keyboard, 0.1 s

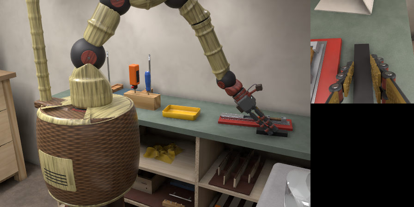R 478 547 1237, 67 70 -24, -33 -1 -95, 32. Base. Camera 1398, -1 33 94, 100 2 0

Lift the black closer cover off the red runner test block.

> z20
